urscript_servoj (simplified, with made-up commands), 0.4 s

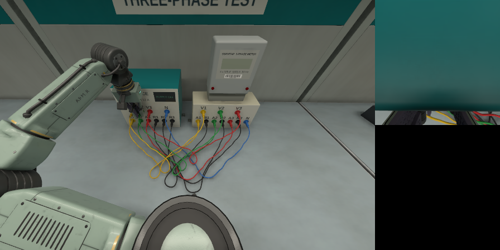R joints -83 99 68 107 -100 -97 -26, 667 217 125, 21 0 -98, -2 -100 -1, 11. Torso joints 597. Base. Head 0 46. Camera 237 0 488, 70 0 -72, 0 -100 0
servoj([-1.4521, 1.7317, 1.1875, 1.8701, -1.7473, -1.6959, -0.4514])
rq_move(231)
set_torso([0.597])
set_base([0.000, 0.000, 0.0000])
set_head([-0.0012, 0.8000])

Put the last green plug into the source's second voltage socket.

servoj([-1.4515, 1.7315, 1.1869, 1.8723, -1.7474, -1.6954, -0.4542])
rq_move(200)
set_base([0.000, 0.000, -0.0001])
